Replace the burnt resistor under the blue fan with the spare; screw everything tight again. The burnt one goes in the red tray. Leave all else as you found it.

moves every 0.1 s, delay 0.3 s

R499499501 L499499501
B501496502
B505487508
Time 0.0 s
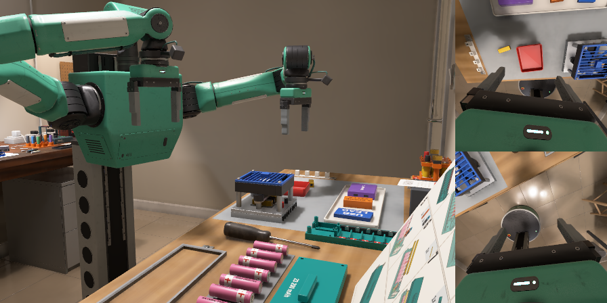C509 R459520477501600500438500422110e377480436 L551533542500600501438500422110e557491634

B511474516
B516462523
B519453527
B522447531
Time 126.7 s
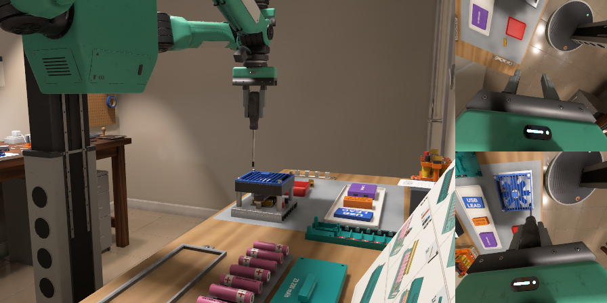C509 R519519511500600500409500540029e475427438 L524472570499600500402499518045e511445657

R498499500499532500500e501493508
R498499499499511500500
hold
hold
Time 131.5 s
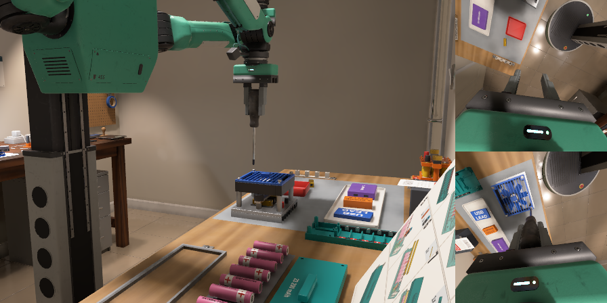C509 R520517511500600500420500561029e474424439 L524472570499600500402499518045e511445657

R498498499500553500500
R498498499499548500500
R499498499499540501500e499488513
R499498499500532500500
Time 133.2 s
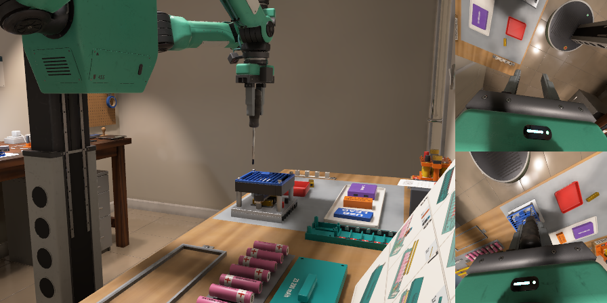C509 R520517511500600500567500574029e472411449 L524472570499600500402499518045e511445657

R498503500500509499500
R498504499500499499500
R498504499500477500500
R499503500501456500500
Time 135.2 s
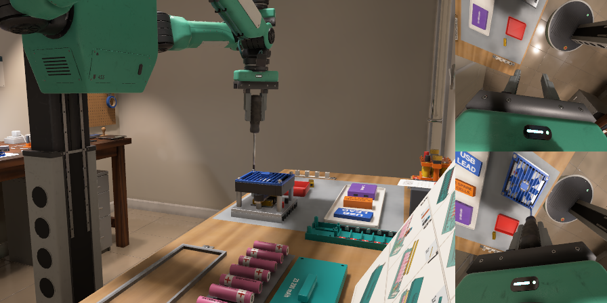C509 R519521512499600501410499457029e475433436 L524472570499600500402500518045e511445657

R500500498499445497500
R501500498500446497500
R501500498500446498500
R501500498500449497500e501503501
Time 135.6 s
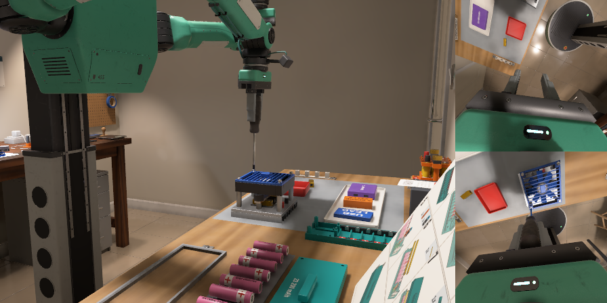C509 R519521511498600501461500408029e475436435 L524472570499600500402499518045e511445657

R501500499500468497500
R501500499500489498500
hold
hold
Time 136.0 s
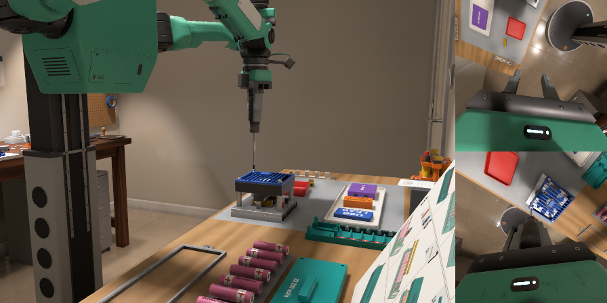C509 R519521511498600500538501407029e475439434 L524472570499600500402500518045e511445657

R500496499
R500493499500504497500
R500493500499525498500
R499496501499547500500
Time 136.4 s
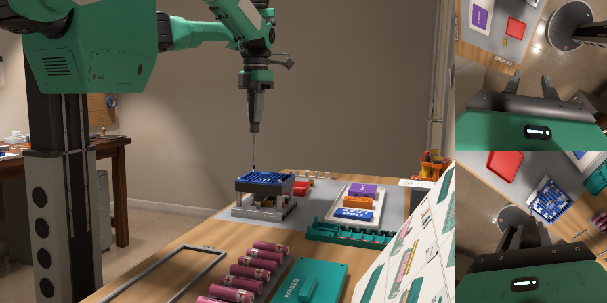C509 R519521511498600500539501408029e475439434 L524472570499600500402499518045e511445657

R498498501500557500500
R498499500500558500500
R499499499499559500500e501491506
R499499500499558500500
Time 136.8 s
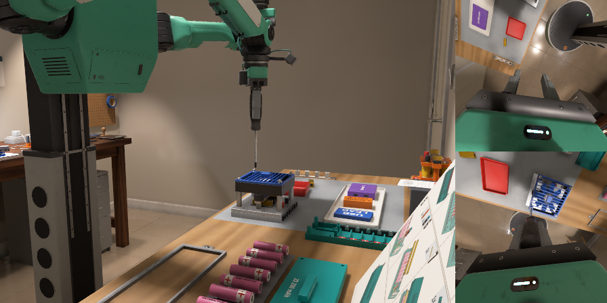C509 R520519511500600500493500400029e475437435 L524472570499600500402499518045e511445657

R499499501500558500500
R499499500500558500500e500491505
R499498499500559500500
R499498499499559500500
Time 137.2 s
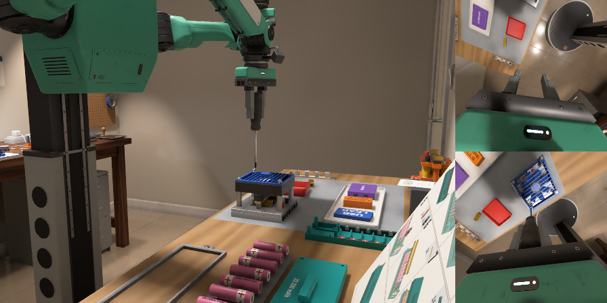C509 R520519511500600500419500442029e475433436 L524472570499600500402499518045e511445657

R498499499499559500500e500488508
R499499499499558500500
R499499499500558500500
R498499499500558500500e500488510
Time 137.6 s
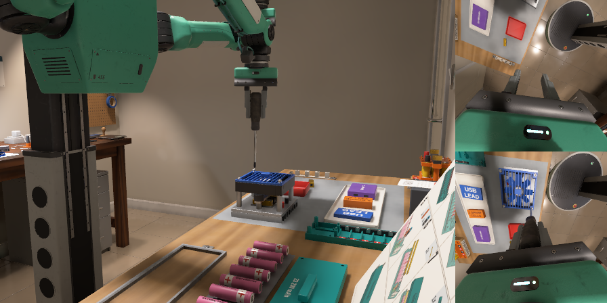C509 R520519511500600500407500537029e475426439 L524472570499600500402499518045e511445657

R498499499499559500500
R498499499499559500500
R499499499499558500500
R499499499499558500500e499485515
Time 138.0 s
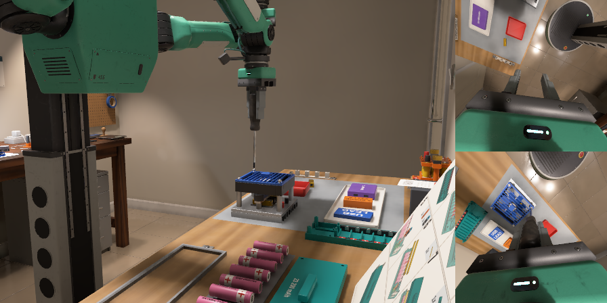C509 R520519511500600500469500595029e474420443 L524472570499600500402499518045e511445657

R498499499500559500500
R497498499500559500500
R498498499499559500500e499490512
R498499499499554501500
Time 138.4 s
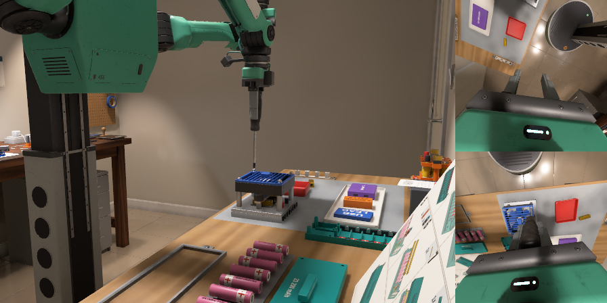C509 R520519511500600500544500590029e474415447 L524472570499600500402499518045e511445657

R498499499500534500500e500498505
R498499499500512500500
hold
hold
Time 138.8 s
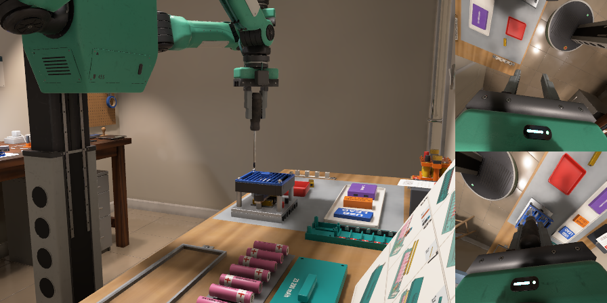C509 R520519511500600500596500529029e473409453 L524472570499600500402499518045e511445657

R498502500
R498505501500496500500e505514493
R498505501500476500500e506523484
R499503500501454499500
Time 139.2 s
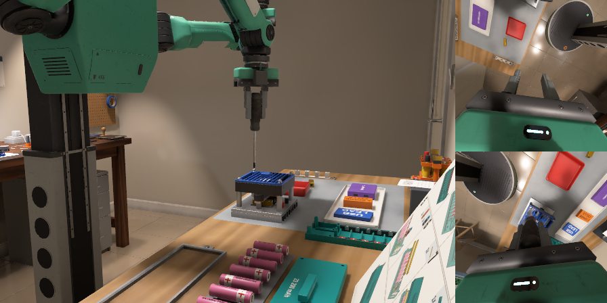C509 R520519511500600500597500525029e472409453 L524472570499600500402499518045e511445657

R499502499502443500500
R499502499502441500500
R498502500501441500500
R498502500501440500500
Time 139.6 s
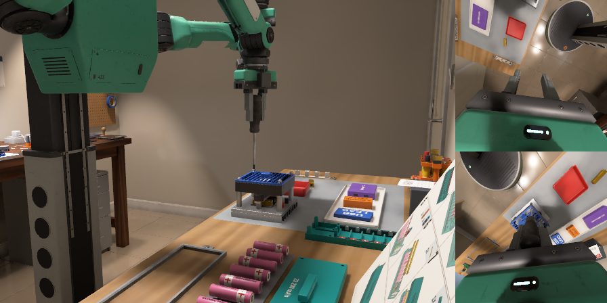C509 R520521511500600499576500565029e474415448 L524472570499600500402500518045e511445657

R498502500501441500500e502517491
R498502499501441500500
R498502499501441500500
R498502499500440500500
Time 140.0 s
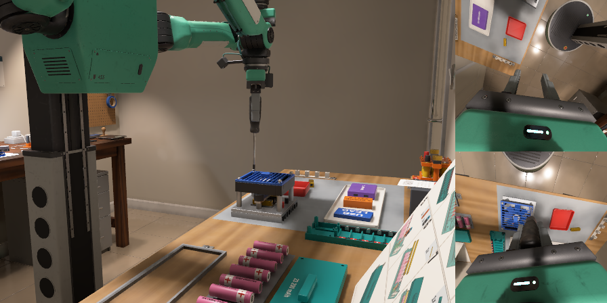C509 R520521511500600500497500600029e475423442 L524472570499600500402499518045e511445657

R498501499500441500500e502513497
R498501498500441500500
R498501498500441499500
R498501498500441499500e501511497
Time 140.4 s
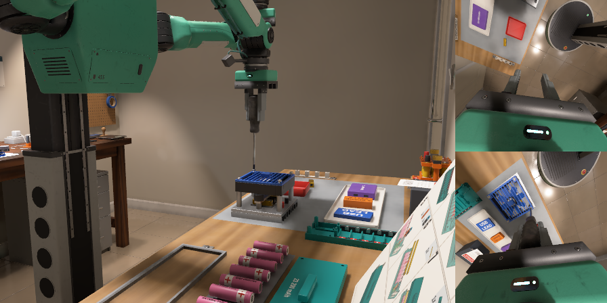C509 R520521512500600501414500552029e475431438 L524472570499600500402499518045e511445657

R499501498500441499500
R499501498500440499500
R499501498500441499500e501508499
R499501498500441498500
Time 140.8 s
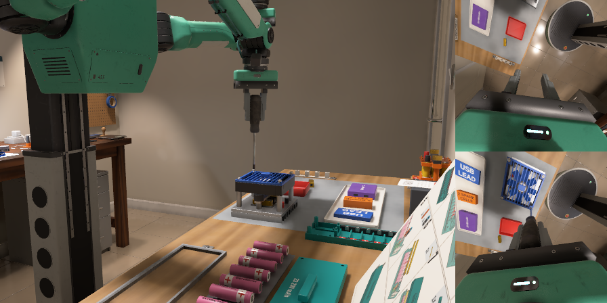C509 R519521512499600501406500467029e475435435 L524472570499600500402500518045e511445657

R499501498500441498500
R500501498500440498500
R500501498500441498500e501504501
R500500498500445498500
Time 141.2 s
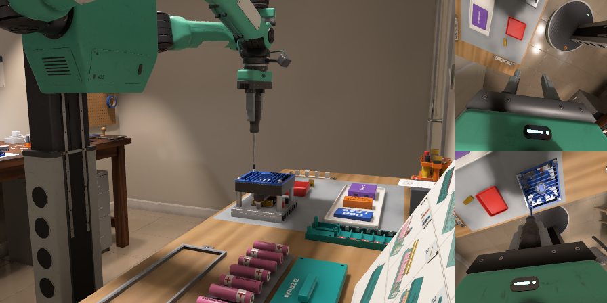C509 R519521511499600501456500410029e475438434 L524472570499600500402500518045e511445657

R500497499500466498500
R500493499500492498500
R500492499500522499500
R499496500500546499500
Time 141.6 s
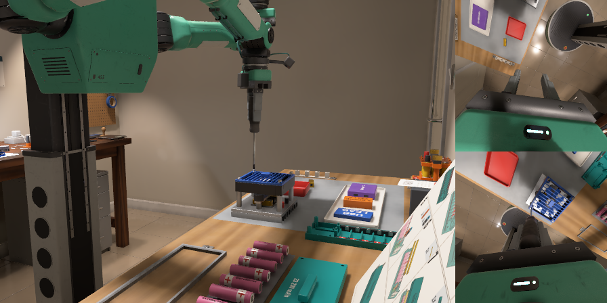C509 R519521511499600500537500407029e475440434 L524472570499600500402499518045e511445657

R498498500499556500500
R498499500499558501500e501492505
R499499500500558500500
R499499500500559500500
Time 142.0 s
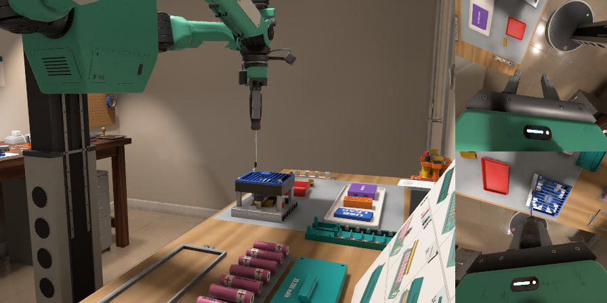C509 R519519511500600500482500402029e475438434 L524472570499600500402499518045e511445657

R498499500499559500500
R499499500499559500500e501492506
R499499500500558500500
R499499499500558500500e500490505
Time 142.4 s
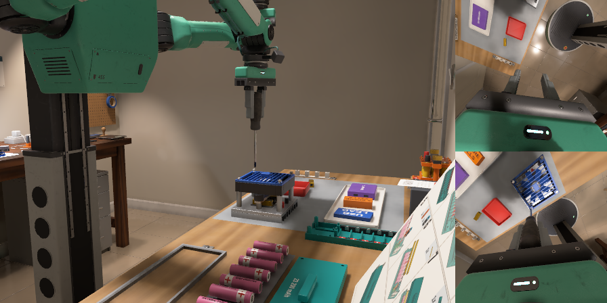C509 R520519511500600500413500451029e475434435 L524472570499600500402499518045e511445657

R498499499500558500500
R498498499499558500500
R499499499499559500500
R499499499499559500500e500488509
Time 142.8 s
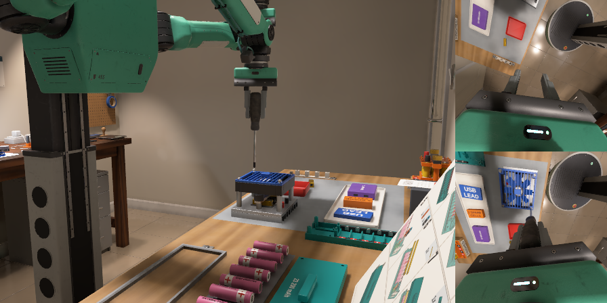C509 R520519511500600500403500526029e475431437 L524472570499600500402499518045e511445657

R498499499499559500500
R498499499500558500500
R498499499500558500500
R498499499499559500500e499485512
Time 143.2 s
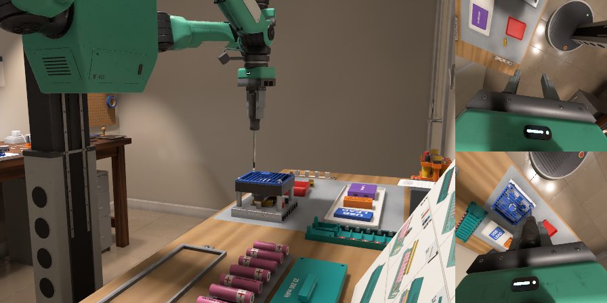C509 R520519511500600500469500595029e474424441 L524472570499600500402499518045e511445657

R498498499499559500500
R498499500499559501500
R498499499499558501500e499484517
R499499499499554500500
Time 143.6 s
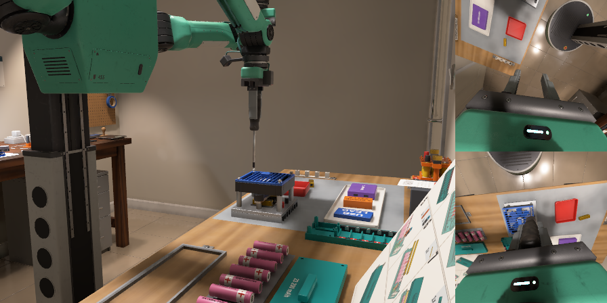C509 R520519511500600500545500589029e474419444 L524472570499600500402499518045e511445657

R498498499500534499500
R498499500500512500500
hold
R499499499
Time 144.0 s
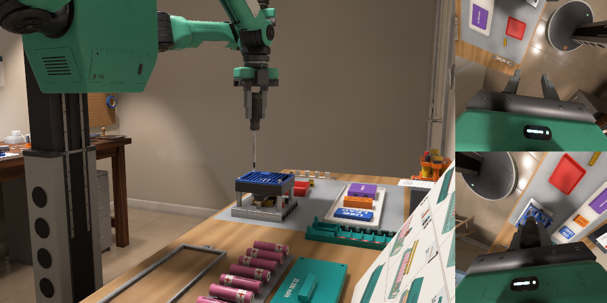C509 R520519511500600500596500529029e473411451 L524472570499600500402499518045e511445657

hold
hold
R498502500
R498505500500496499500
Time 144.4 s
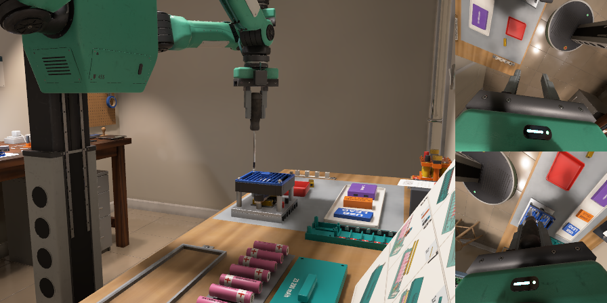C509 R520519511500600500597500524029e473410451 L524472570499600500402499518045e511445657

R498505499501476499500
R499503499501454500500
R499502499501443500500
R499502500501441500500
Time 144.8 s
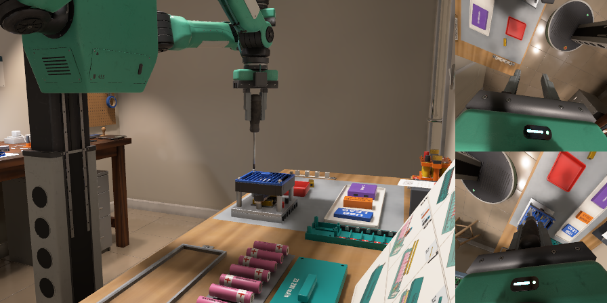C509 R520521511500600499595500531029e473411451 L524472570499600500402500518045e511445657

R498502500501441500500
R498502500501441500500
R498502499501441500500e502517491
R498502499501441500500
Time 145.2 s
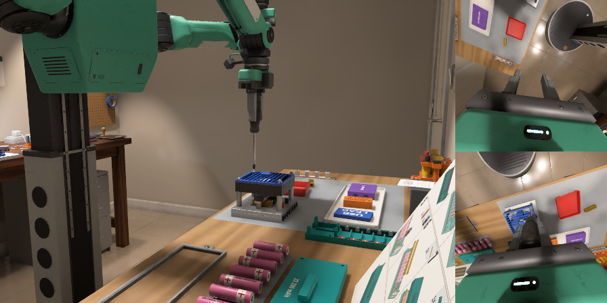C509 R520521511500600500540500592029e474418445 L524472570499600500402499518045e511445657

R498502499500441500500
R498502499500441500500
R498502499500441500500
R498502498500441500500e502513497
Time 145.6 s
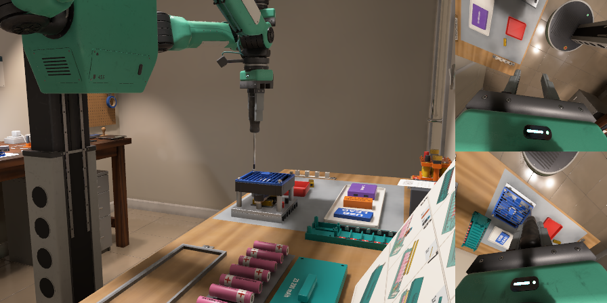C509 R520521511500600501445500584029e475427440 L524472570499600500402500518045e511445657

R498501498500441500500
R498501498500441499500
R498501498500441499500
R499501498500441499500e501510498
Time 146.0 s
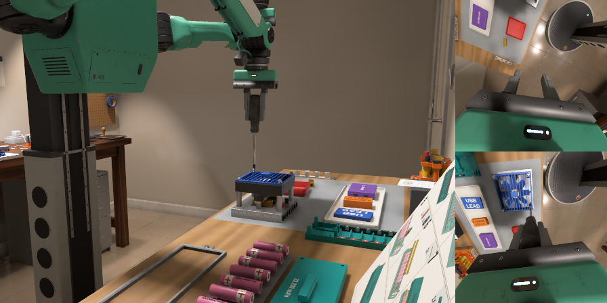C509 R520521512499600501401499511029e475432437 L524472570499600500402500518045e511445657

R499501498500440499500
R499501498500441498500
R499501498500442498500e501506500
R500501498500442498500
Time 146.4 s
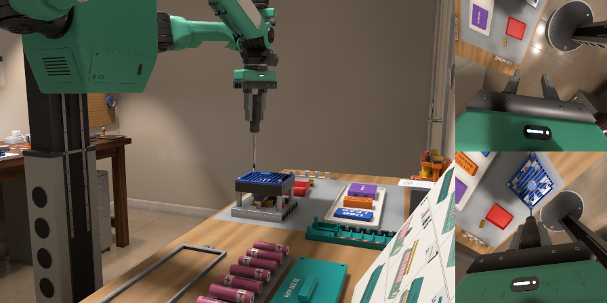C509 R519521511499600501429500429029e475437435 L524472570499600500402499518045e511445657

R500501499500441498500
R500500499500445498500
R500497499500466498500
R500493499500491499500
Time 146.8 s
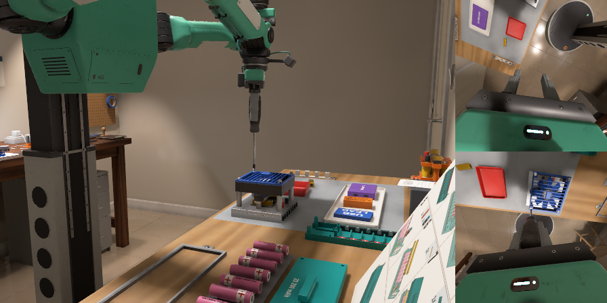C509 R519521511499600500499500400029e475438434 L524472570499600500402500518045e511445657

R500492499500521499500e500492502
R498496500500545499500e500490503
R498498500499555500500
R498499500499557500500
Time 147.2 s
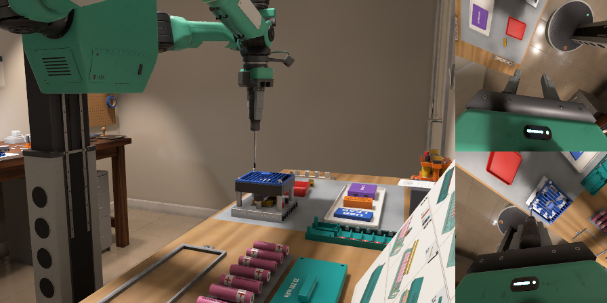C509 R520519511499600500533500406029e475440434 L524472570499600500402499518045e511445657

R499499500500557500500
R499499500500557500500
R499499499500557500500e500491504
R498499499500553500500
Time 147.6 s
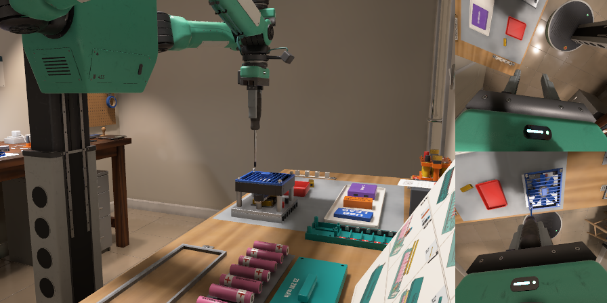C509 R520519511500600500453500411029e475436435 L524472570499600500402499518045e511445657

R498498500500533500500
R498499500500512500500
hold
hold
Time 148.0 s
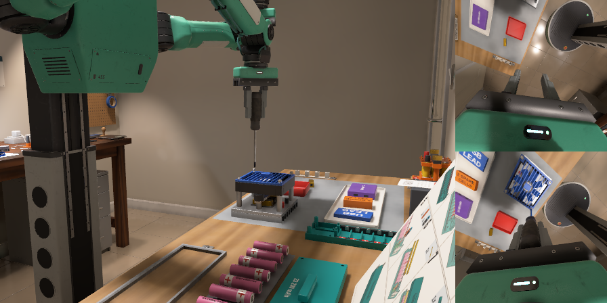C509 R520519511500600500404500474029e475432436 L524472570499600500402499518045e511445657

R498500501
R497501502
R498502501
R498503500500497500500
R498503499500479500500
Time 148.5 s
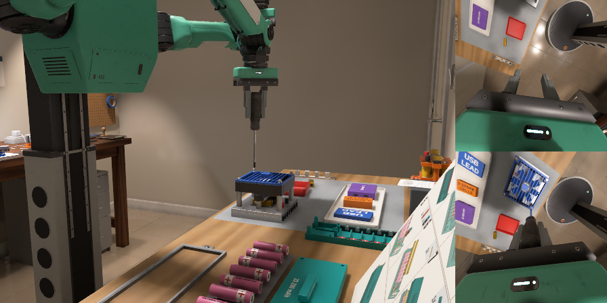C509 R520519511500600500403500475029e475432436 L524472570499600500402499518045e511445657

R498502499500460500500
R499501499500451500500
R499501499501449499500e501508499
R499501499501449499500
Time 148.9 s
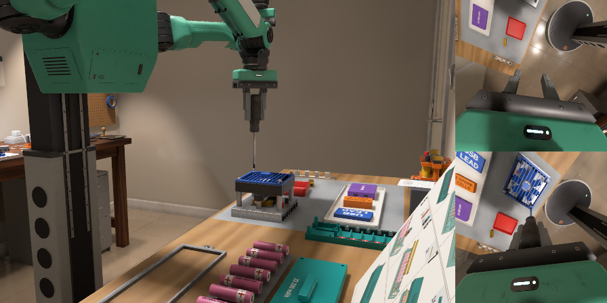C509 R519521512500600500407500463029e475434436 L524472570499600500402499518045e511445657

R499501499501449499500
R499501499501450499500
R499501499501453499500
R499501500501470499500
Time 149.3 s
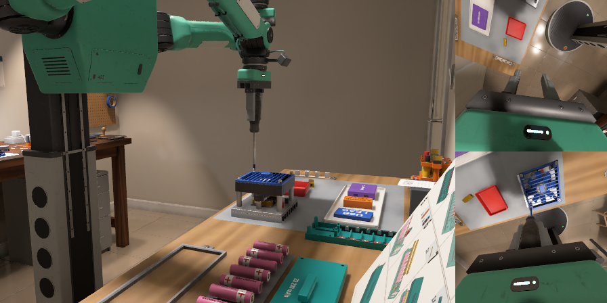C509 R519521512499600500457500410029e475437435 L524472570499600500402500518045e511445657

hold
hold
hold
R499496500
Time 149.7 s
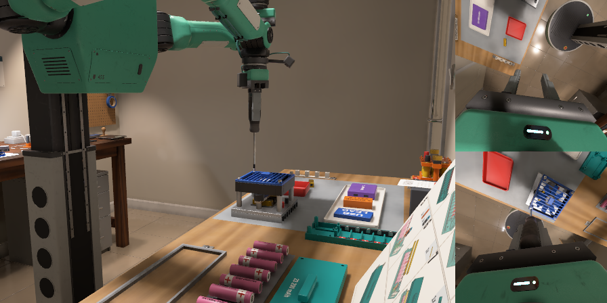C509 R519521511499600499519500402029e475439434 L524472570499600500402499518045e511445657

R499491499501502499500e499493500
R498491497500512499500
R496495494500524500500
R495498492500535500500
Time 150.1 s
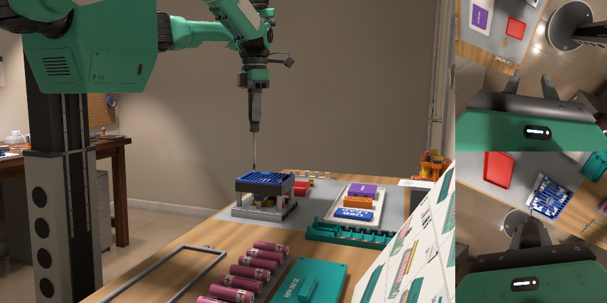C509 R519520511499600499520500402029e475438434 L524472570499600500402499518045e511445657

R495499490500542500500
R494499489500547500500
R493498489500551500500e495490494
R493498488499554501500
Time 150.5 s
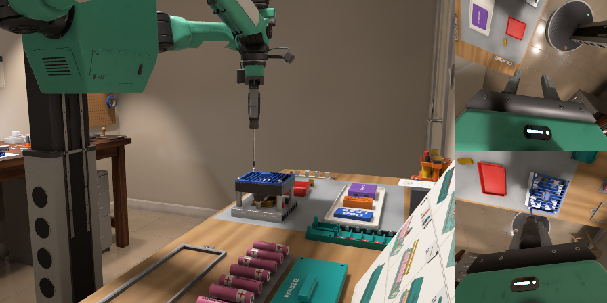C509 R518518509500600500479500402029e474435432 L524472570499600500402499518045e511445657

R493498489499554501500
R493498488499554500500
R494498488499554500500e494489494
R494498488500554500500e494488495
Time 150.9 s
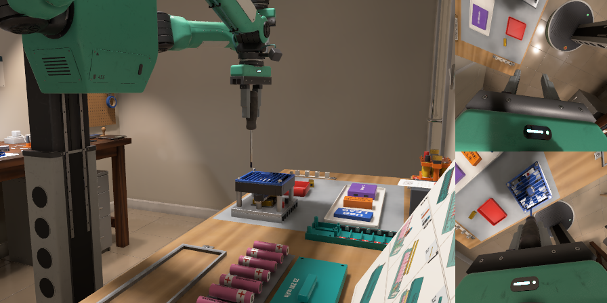C509 R516518504499600500417499445029e471431429 L524472570499600500402499518045e511445657

R493498488500553500500e494488496
R493498488499554500500
R493498488499554500500
R494498488499554500500
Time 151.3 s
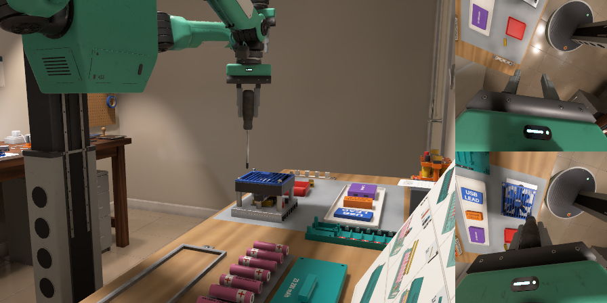C509 R514518500499600500401499513029e469427427 L524472570499600500402499518045e511445657

R494498488499554500500
R494498488499554500500e494486499
R493498488500554500500e494485501
R493498489500550500500e494485501
